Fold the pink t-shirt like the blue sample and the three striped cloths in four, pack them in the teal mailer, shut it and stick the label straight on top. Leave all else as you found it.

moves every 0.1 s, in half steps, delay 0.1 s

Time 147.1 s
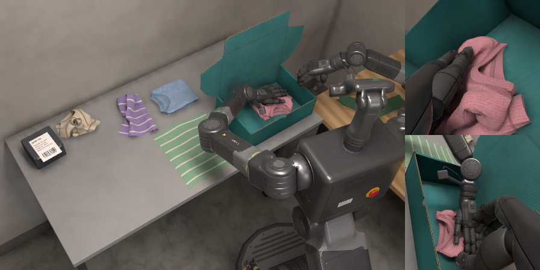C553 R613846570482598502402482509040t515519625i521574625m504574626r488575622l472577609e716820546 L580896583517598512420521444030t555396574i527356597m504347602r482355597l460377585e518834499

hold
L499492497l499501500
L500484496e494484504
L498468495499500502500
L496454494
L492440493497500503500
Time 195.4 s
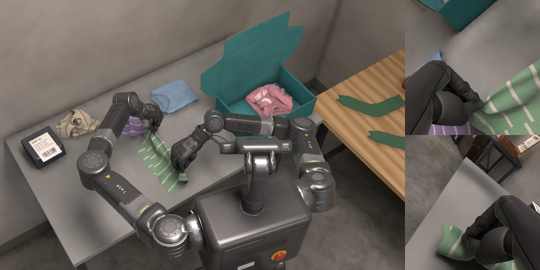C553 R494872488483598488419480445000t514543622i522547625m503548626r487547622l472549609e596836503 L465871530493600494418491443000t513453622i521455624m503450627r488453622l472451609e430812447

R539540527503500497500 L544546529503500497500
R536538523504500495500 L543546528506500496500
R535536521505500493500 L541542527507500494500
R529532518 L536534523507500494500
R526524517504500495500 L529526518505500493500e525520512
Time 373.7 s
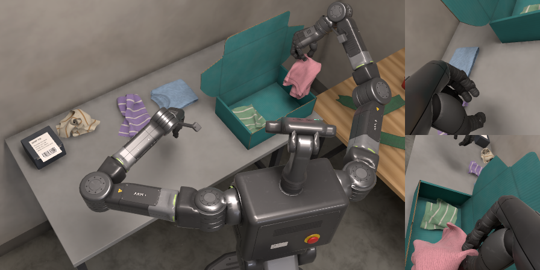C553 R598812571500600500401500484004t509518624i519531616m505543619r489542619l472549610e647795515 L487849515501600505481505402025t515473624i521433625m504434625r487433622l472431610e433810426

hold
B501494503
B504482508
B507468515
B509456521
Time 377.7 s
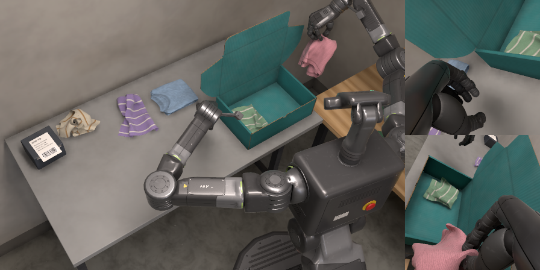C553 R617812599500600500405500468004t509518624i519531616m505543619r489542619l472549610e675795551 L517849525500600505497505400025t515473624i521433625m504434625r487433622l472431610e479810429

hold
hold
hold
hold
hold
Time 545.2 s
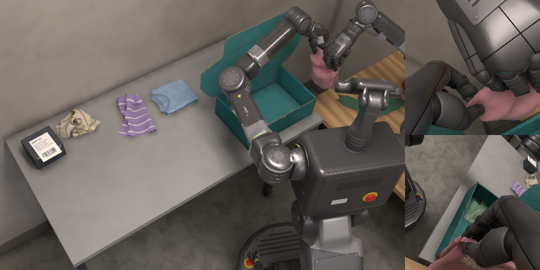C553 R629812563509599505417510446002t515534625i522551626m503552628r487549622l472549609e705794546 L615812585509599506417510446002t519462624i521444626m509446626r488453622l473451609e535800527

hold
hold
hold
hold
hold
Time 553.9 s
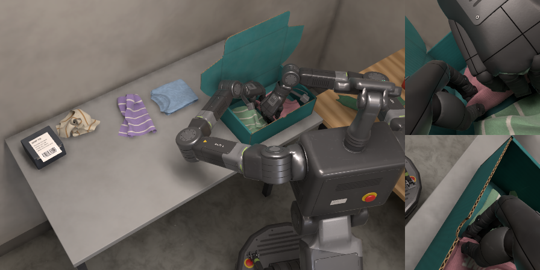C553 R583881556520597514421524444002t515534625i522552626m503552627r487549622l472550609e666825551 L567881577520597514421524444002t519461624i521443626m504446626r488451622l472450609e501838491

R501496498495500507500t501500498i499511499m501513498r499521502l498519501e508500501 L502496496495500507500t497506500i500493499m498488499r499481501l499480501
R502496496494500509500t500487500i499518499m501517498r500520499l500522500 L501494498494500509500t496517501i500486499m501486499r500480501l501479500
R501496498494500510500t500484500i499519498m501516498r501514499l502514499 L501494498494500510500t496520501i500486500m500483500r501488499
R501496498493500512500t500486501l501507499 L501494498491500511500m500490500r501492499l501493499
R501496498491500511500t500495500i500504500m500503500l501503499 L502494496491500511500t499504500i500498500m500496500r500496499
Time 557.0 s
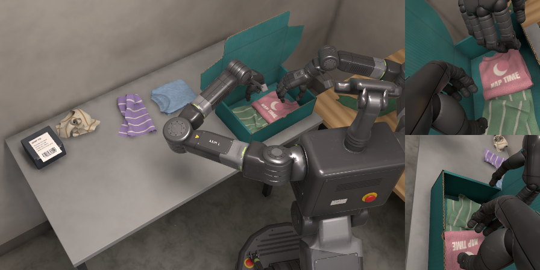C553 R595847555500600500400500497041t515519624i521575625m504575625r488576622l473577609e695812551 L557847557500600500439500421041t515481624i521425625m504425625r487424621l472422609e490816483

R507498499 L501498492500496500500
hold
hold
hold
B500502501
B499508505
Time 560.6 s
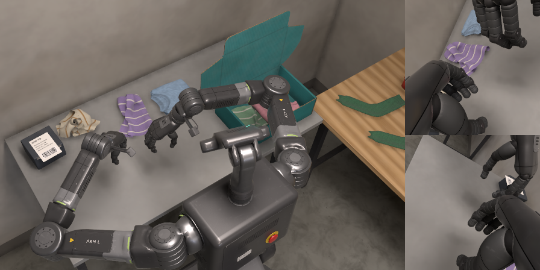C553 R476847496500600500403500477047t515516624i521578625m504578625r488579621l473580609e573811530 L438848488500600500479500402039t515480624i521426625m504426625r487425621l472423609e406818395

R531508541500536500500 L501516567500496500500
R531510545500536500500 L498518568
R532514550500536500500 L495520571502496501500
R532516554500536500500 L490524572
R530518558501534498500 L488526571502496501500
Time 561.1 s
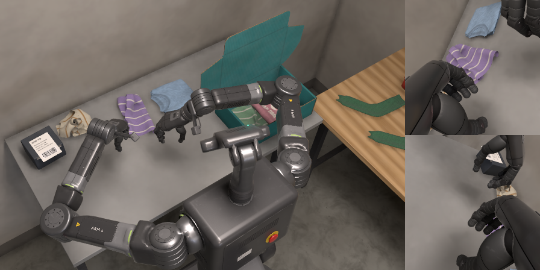C553 R483850508500600499400500508047t515516624i521578625m504578625r488579621l473581609e584813529 L437853505500600499482500402039t515480624i521426625m504426625r487425621l472423609e410821411

R528518559501532498500e536500497 L485528567
R524516553500528500500 L487524557502496501500
R519514544502522501500 L487520547
R514510529502516501500 L492512531
R508506516500510500500 L492506519
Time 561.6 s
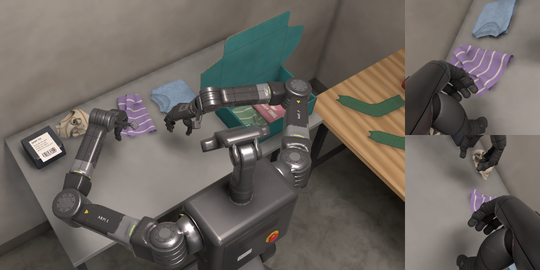C553 R490855521500600500405500532047t515516624i521578625m504578625r488579621l473581609e590813529 L434860521500600500484500401039t515480624i521426625m504426625r487425621l472423609e415823421

R503500508 L497502507
hold
R501498498
hold
hold
hold
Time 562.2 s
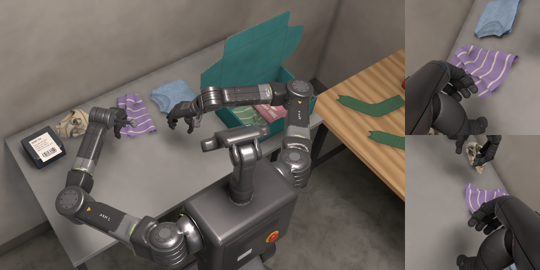C553 R490856522500600500406500534047t515516624i521578625m504578625r488579621l473581609e591814528 L434861522500600500484500401039t515480624i521426625m504426625r487425621l472423609e415823422

hold
R497498497 L498498495
hold
R498498495
L499496497
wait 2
L501500503t500499500r500502500l500502500
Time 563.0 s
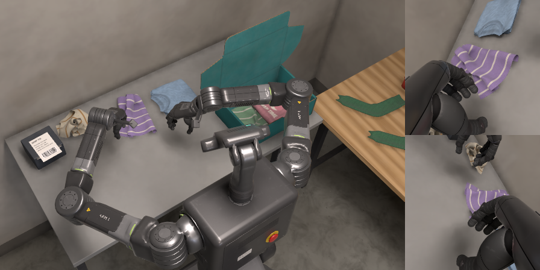C553 R490856522500600500406500534047t515516624i521578625m504578625r488579621l473581609e590814528 L433860522500600500484500401039t515480624i521426625m504426625r487425621l472423609e415823422

L501502509t500494499i500503500m500501500e504492512
L498508521t500499500i500501500
L496510531t500494499i500503500m500501500
L496518542500502500500t500502500i500499500
L497524550
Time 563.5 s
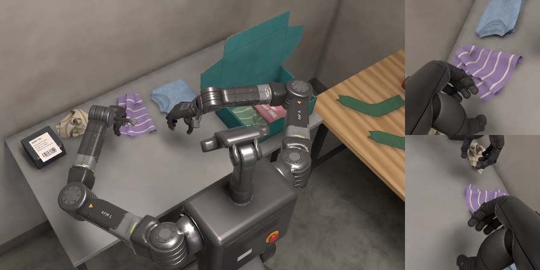C553 R490856522500600500406500534047t515516624i521578625m504578625r488579621l473581609e590814528 L432864529500600500484500401034t515477624i521428625m504427625r487427621l472425609e418822427

L495532554i500499500
L495536554
L496540552
L498544553
L499546545
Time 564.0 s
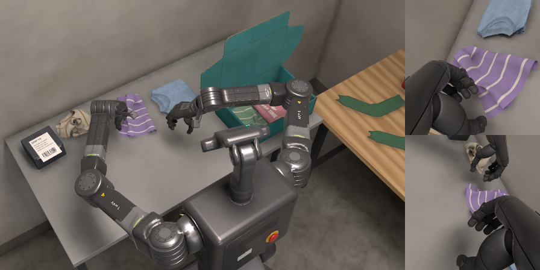C553 R490856522500600500406500534047t515516624i521578625m504578625r488579621l473581609e590814528 L432873542500600500483500401037t515479624i521427625m504427625r487427621l472425609e430825441

L500548537
L500546522
R499496497 L500538511
L497526501
L499516497
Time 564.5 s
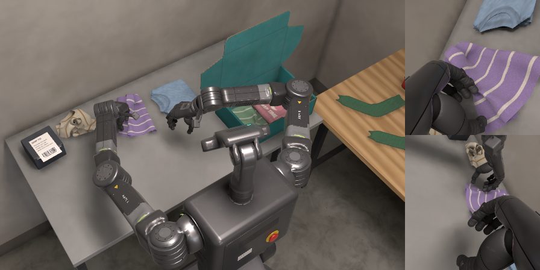C553 R490856522500600500406500534047t515516624i521578625m504578625r488579621l473581609e590814528 L432883547500600500483500401037t515479624i521427625m504427625r487427621l472425609e439827448

hold
hold
hold
L496498498
L490500498
L486504497
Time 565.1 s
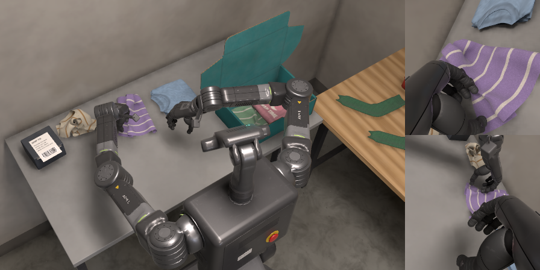C553 R490856522500600500406500534047t515516624i521578625m504578625r488579621l473581609e590814528 L431884547500600500483500401037t515479624i521427625m504427625r487427621l472425609e440827448

L486508497
L495512496
L506514496
L510512496
L509506495
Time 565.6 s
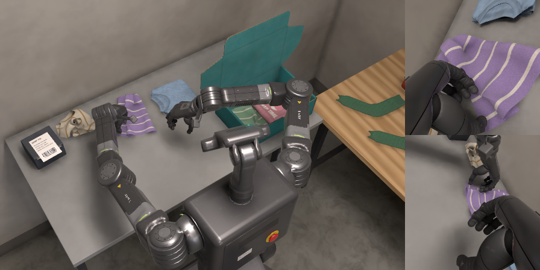C553 R490856522500600500406500534047t515516624i521578625m504578625r488579621l473581609e590814528 L430887547500600500483500401036t515479624i521428625m504427625r487427621l472425609e442828449

L506504496
Lt500498500i500501500r500505500l501505500
Lt500493499i500503500m500501500
Lt501489498i500505499m500503499
L500502494m500503500r500502500l500502500
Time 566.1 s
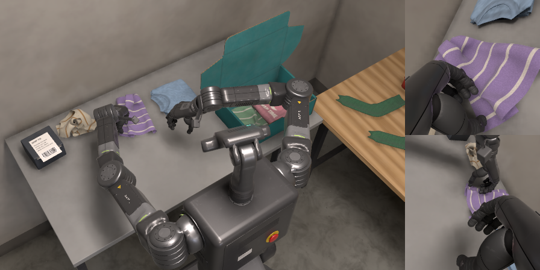C553 R490856522500600500406500534047t515516624i521578625m504578625r488579621l473581609e590814528 L431888548500600501483501401028t515473623i521431625m504428625r487431621l473429609e442829449

Lt500498500i500502500r500502500l500502500
Lt499510502i500494501m500498501r500495500l500495500
Li500493502
Lt499500501i500501501m500504500r500505500l500505500
Lr500505500l500505500
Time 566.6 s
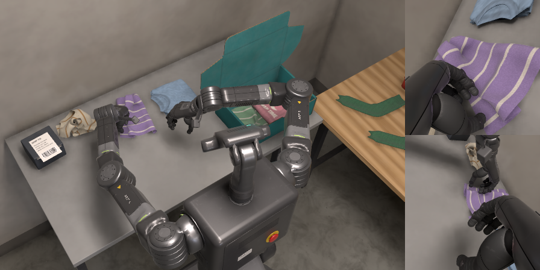C553 R490855522500600500406500534047t515516624i521578625m504578625r488579621l473581609e590814528 L431887547500600501483501401032t515476624i521430625m504429625r487429622l473427609e441829449

Li500505500r500505500
Lt500496500i500505500m500504500r500505500l500505500
Lt500496500i500505500m500504500
Li500505500m500504500r500505500l500505500
Lt500496500i500505500m500504500r500505500l500506500
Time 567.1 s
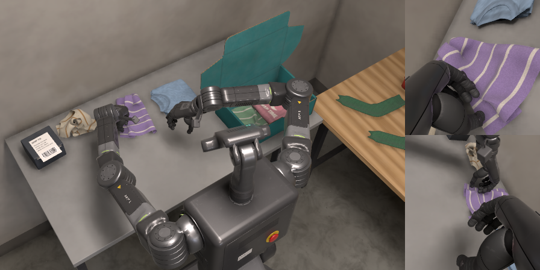C553 R490856522500600500406500534047t515516624i521578625m504578625r488579621l473581609e590814528 L431887548500600501483501401018t515469624i521436625m504437625r487439622l472436609e441829449

Lt500496500i500505500m500504500r500505500
Lt500496500i500505500m500504500r500505500l500506500
Lt500496500i500505500m500504500r500505500l500506500
Lt500496500i500506500m500504500r500505500l500506500
Lt500496500i500506500m500504500r500505500l500506500
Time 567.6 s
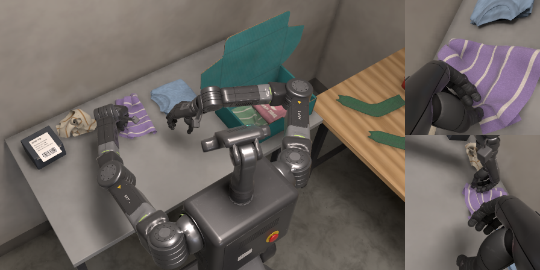C553 R490856522500600500406500534047t515516624i521578625m504578625r488579621l473581609e590814528 L431887548500600501483501401006t515464624i521443626m504443625r487446622l472445610e441829449

Lt500496500i500506500m500504500r500506500l500505500
Lt500495500i500506499m500504500r500505500
Lt500495500i500506498m500505500
Lt500494499m500505500
Lt500493499i500502499m500505500
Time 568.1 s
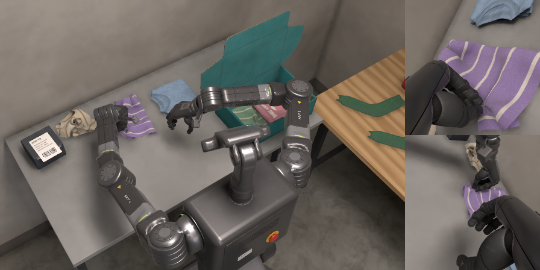C553 R490856522500600500406500534047t515516624i521578625m504578625r488579621l473581609e590814528 L431887548500600501483501401000t515460625i521450625m504449625r487453622l472451610e441829449

Lt500491498i500501499m500501499
Lt503477490i499511495m500504497
Lt506462478i498521490m501509494
Lt507457471i497525487m501512493
Lm500513493
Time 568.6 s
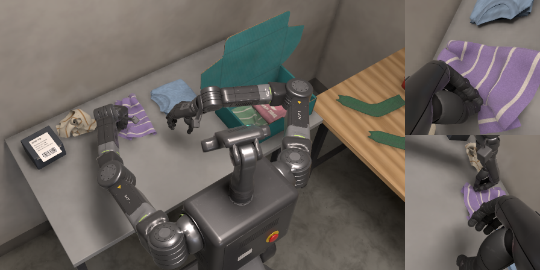C553 R490856522500600500406500534047t515516624i521578625m504578625r488579621l473581609e590814529 L431887547500600500483500401000t514453623i522450625m506450625r487453622l472451610e441829449

Lt508461473i497526486
hold
Lt509463474
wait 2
L499500493
L499494491
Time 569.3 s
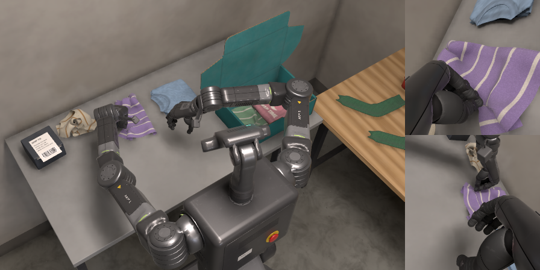C553 R490856522500600500406500534047t515516624i521578625m504578625r488579621l473581609e590814529 L431887547500600500483500401000t513451622i521451625m504450625r487453622l472451610e441829449

L498486488
L497478486
L495470481500502500500
L492468473
L488468465500502500500e456492465
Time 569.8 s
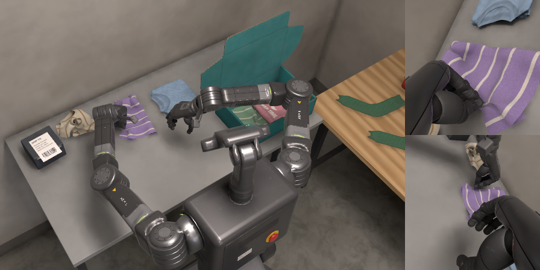C553 R490856522500600500406500534047t515516624i521578625m504578625r488579621l473581609e590814528 L430883544500600500483500402000t513451622i521451625m504450625r487453622l472451610e435829444

L484472459500502500500
L481474458500504500500t504490496i499507497m501504498r500496500l501496500
L481478456500506500500t503494497i500504498m500502499
L483482456501506498500t502496497i500503499
L483486456499506497500t501495497i500504499m499501500
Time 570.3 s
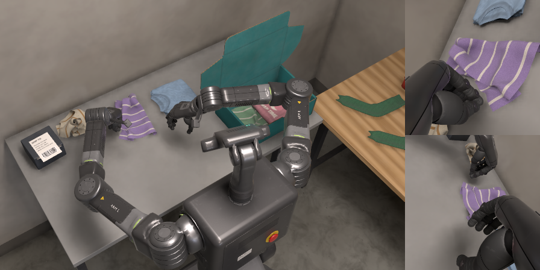C553 R490856522500600500406500534047t515516624i521578625m504578625r488579621l473581609e590814528 L425877533500600500479500402000t514454623i523449626m503450625r487449622l473447610e425828434

L483488456498506499500t501496497
L484490459500506500500t500500499i500501499m500499500
L485492462500504500500t500501500m500499500
L489494468500504500500t500499499
L494496478
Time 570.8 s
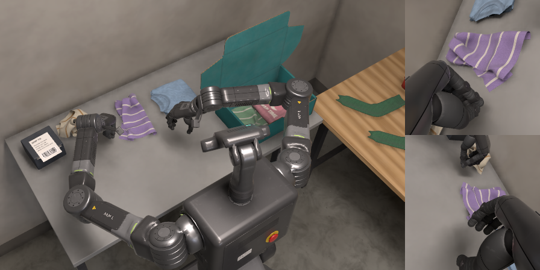C553 R490856522500600500406500534047t515516624i521578625m504578625r488579621l473581609e590814529 L422876525499600500475500403000t512457623i522452625m503449626r487449622l473447610e419829425

L495496487
L499498493i501497501m500501500
L500498496
hold
hold
L501498503500502500500t501501500i500496501m500499500r500498500l499498500
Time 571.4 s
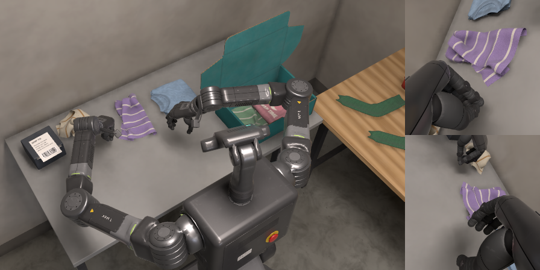C553 R490856522500600500406500534047t515516624i521578625m504578625r488579621l473581609e590814529 L421876524500600500475500403000t512457622i523451625m503449626r487449622l473447610e418829423

L504498506t501512501i502485503m500488501r499487501l499492501
L509496515503502499500t501525502i501475503m500479501r500476501l498479501
L511496520505504498500t501526501i501474502m501480500r501481500l500478500
L515498528507506499500i500480499m501485499r501490499l501485499
L518498531507508499500i499488498m501491499r500493499l501491498
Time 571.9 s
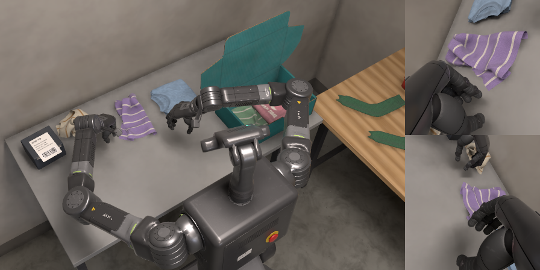C553 R490856522500600500406500534047t515516624i521578625m504578625r488579621l473581609e590814528 L423876528501600502472503404042t514484624i523426630m503426626r488427622l472424610e420829427

L519498532510510497500t501502500i498493497
L521498532512512496500i499498498
L520500530512512496500i499500499
L519500527512512496500t501499501i499501499
L518500525512512496500
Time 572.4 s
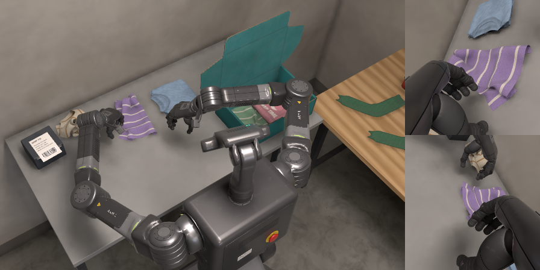C553 R490856522500600500406500534047t515516624i521578625m504578625r488579621l473581609e590814529 L427876536504599510464511407049t514486624i522421626m504422626r487422622l472419609e425831433

L520500521513512495500
L520502519513514495500
L519506516514516493500
L520514515516518492500
L519524512516518492500
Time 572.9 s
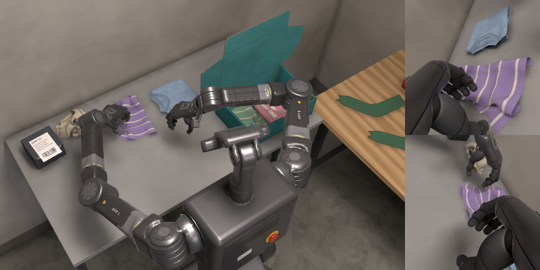C553 R490856522500600500406500534047t515516624i521578625m504578625r488579621l473581609e590814528 L433877542512597521453524415048t515485625i521422626m504421626r487422622l472419609e431834437

L513530505511514494500
L508530501506508496500
L503526499
L501522498
L501514498
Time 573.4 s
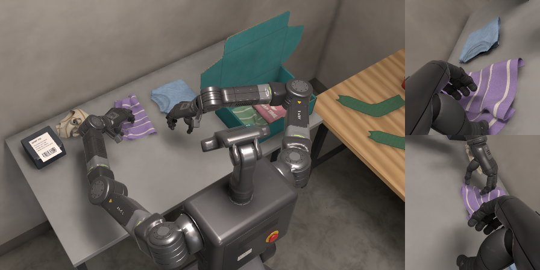C553 R490856522500600500406500534047t515516624i521578625m504578625r488579621l473581609e590814528 L435885543517595525448530420048t515485625i521422626m504421626r487422622l472419609e436837441

L500510496
hold
Lt500501500
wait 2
L500504496
L496504494t500502500
L492504488500498500500t500503500
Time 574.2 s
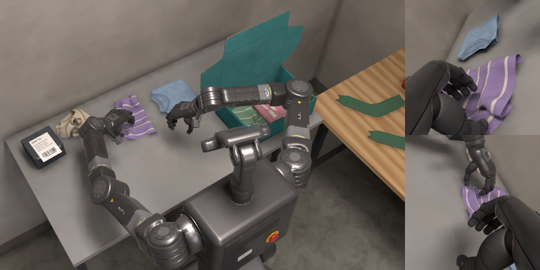C553 R490856522500600500406500534047t515516624i521578625m504578625r488579621l473581609e590814529 L435885543516595525448530420047t515483624i521422626m504421626r487422622l472419609e436837441

L486504481500496500500
L481504477500494500500
L477504471500494500500t499505500e474508468
L474504468500494500500t499506500
L472502467499492502500
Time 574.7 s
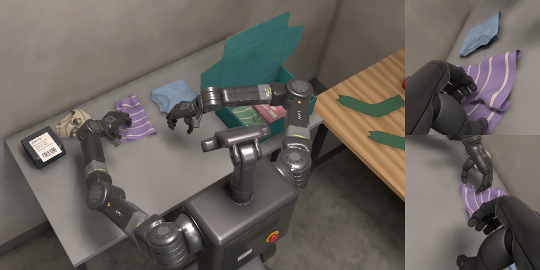C553 R490855522500600500406500534047t515516624i521578625m504578625r488579621l473581609e590814528 L431885539515595526451530418045t515482624i521422626m504421626r487422622l472419609e431839435

L475504466497492501500t499506501
L475504466497492501500t499506501
L475504466497494501500
L476504464497494501500
L478506465496492500500t499506500
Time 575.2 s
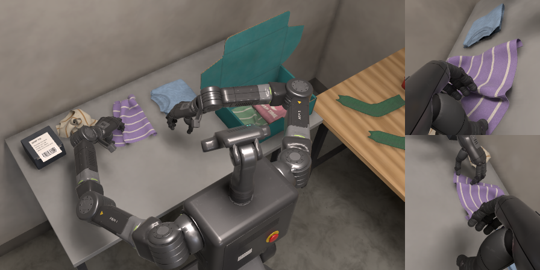C553 R490856522500600500406500534047t515516624i521578625m504578625r488579621l473581609e590814528 L424885532512596525456528415048t515484624i521422626m504421626r487422622l472419609e425841426

L478506463496492500500
L478506463496492500500t500506500
L478506463497492503500
L479506466497492503500
L481506466495492502500
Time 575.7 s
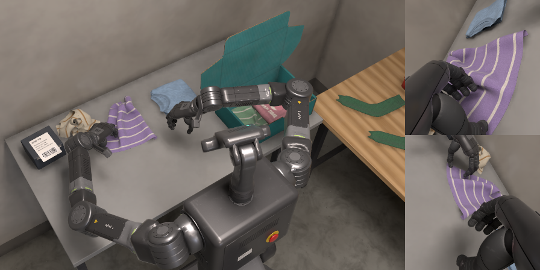C553 R490856522500600500406500534047t515516624i521578625m504578625r488579621l473581609e590814528 L420886525510597523461525412048t515485624i521422626m504421626r487422622l472419609e421841418

L484506470496492500500
L489506474
L493504480498496499500
L495504485
Lt501505501
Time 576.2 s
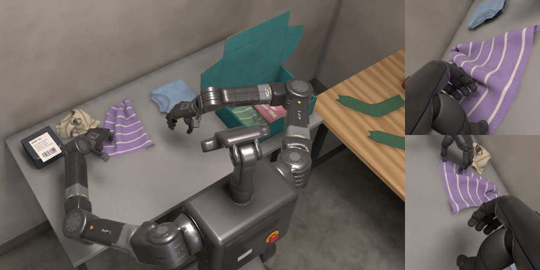C553 R490856522500600500406500534047t515516624i521578625m504578625r488579621l473581609e590814528 L416886520508597521465523409049t515485624i521422626m504421626r487422622l472419609e418841413

hold
hold
hold
L500506496496500500500
L501508498492500503500e496488509
L503508499487500505500
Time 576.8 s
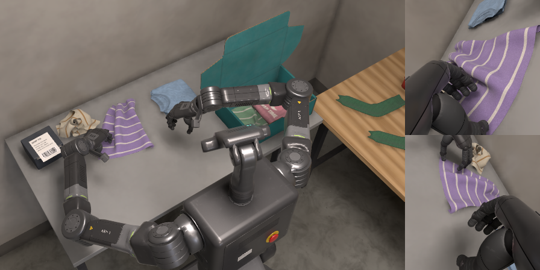C553 R490856522500600500406500534047t515516624i521578625m504578625r488579621l473581609e590814528 L416886520508598520465521409048t515485625i521422626m504421626r487422622l472419609e418840414

L503510499483500506500t501504500
L502510501480500507500
L502510501480500507500
L501510498484500507500
L502508496488500504500t500502500
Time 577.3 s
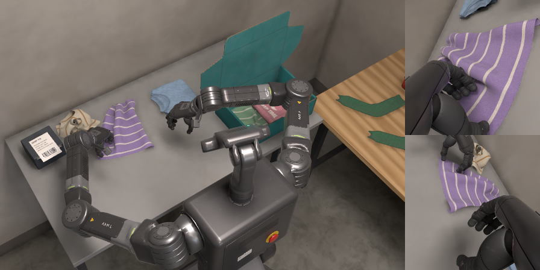C553 R490856522500600500406500534047t515516624i521578625m504578625r488579621l473581609e590814529 L417887520502600506464506407050t515486625i521422626m504421626r487422622l472419609e419836420

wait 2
Lt500501500
hold
Lt500501499
Lt500495500i500505500m500506500r500505500l501507500
hold
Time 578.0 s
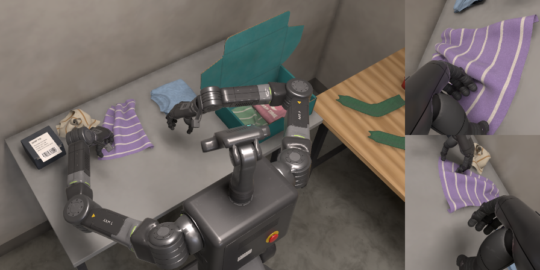C553 R490856522500600500406500534047t515516624i521578625m504578625r488579621l473581609e590814529 L416888520501600502464502407048t515486624i521423626m504423626r487423622l472421609e419835422

Li500505500m500506500r500505500l500507500
L501504498t500495500i500506500m500506500r500506500l500506500
Lt500495500i500506500m500506500r500505500l500506500
Lt500495500i500506500m500506500r500506500l500505500
L501504498503500499500t500495500i500506500m500506500r500506500l500505500
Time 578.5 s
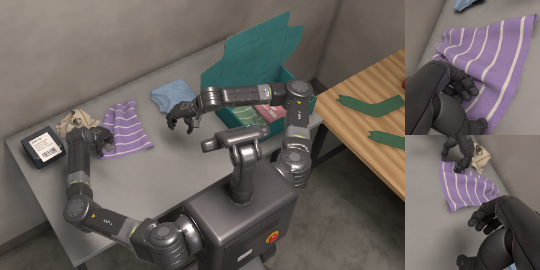C553 R490856522500600500406500534047t515516624i521578625m504578625r488579621l473581609e590814529 L416887520501600502464502407032t515480625i521433626m504434626r487433622l472432609e419835422

Lt500494500i500506500m500506500r500506500l500504500
L502504496504498500500t500494500i500506500m500506500r500506500l500505500
Lt500494500i500506500m500506500r500506500l500504500
L502506496503500499500t501494500i500506500m500506500r500506500l500504500
Lt501493500i500506500m500506500r500506500l500504500
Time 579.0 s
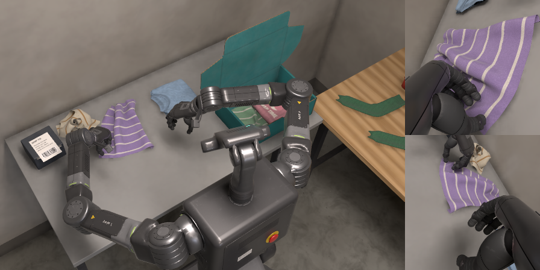C553 R490855522500600500406500534047t515516624i521578625m504578625r488579621l473581609e590814529 L416887520501600504465504407018t514475625i521442626m504443626r487441622l472439609e419835421

L502506496503500499500t501493500i500506500m500506500r500506500l500504500
L503506497503500499500t500493499i500507499m500506499r500506500l500504500
L502506496t500493500i500507499m500506500r500506500l500504500
Lt501493500i500506499m500505500r500506499l500504500
Lt501494500l500505500
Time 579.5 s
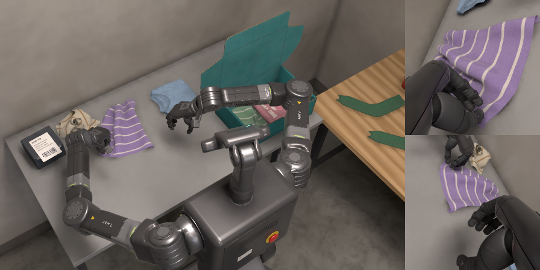C553 R490855522500600500406500534047t515516624i521578625m504578625r488579621l473581609e590814529 L416887520502600505464505407000t514467625i521451625m504451626r487452622l472446609e419836420

Lt501492499l501505500
Lt501488497i499505499m500504498l501504500
Lt503470488i498514494m501509495
Lt506456476i497523488m502514492
Lt507453471i496526485m502515491l500501500
